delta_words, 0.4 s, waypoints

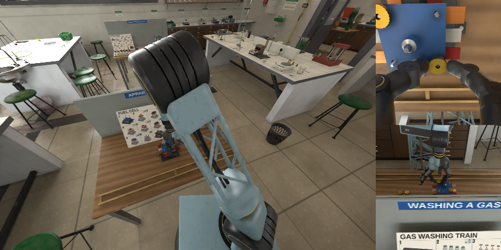R -105 751 510, -1 100 0, 96 0 28, 23, tips 0 -25 175, 30 105 171, 0 21 178, -30 105 171. Camera 1643, 0 73 69, 100 0 0

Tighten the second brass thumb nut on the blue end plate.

R right 0 ccw 49 open 4t500498500i500504498m500502499r500503498
